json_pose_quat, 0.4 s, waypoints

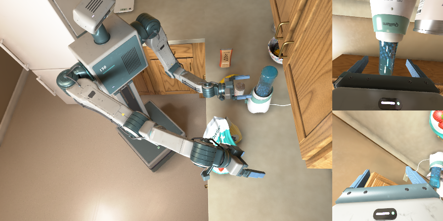R 890 42 1384, 51 57 -65, -86 23 -46, 104. L 601 439 1122, 71 70 13, -70 71 0, 110. Camera 950 -231 2242, -44 21 -87, 66 74 -15
{"right": {"position": [0.890, 0.042, 1.384], "rotation": [0.417, -0.617, 0.666, 0.040], "gripper": 0.104}, "left": {"position": [0.601, 0.439, 1.122], "rotation": [0.696, -0.248, 0.610, 0.287], "gripper": 0.110}}

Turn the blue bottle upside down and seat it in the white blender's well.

{"left": {"position": [0.580, 0.418, 1.133], "rotation": [0.696, -0.249, 0.609, 0.288]}}
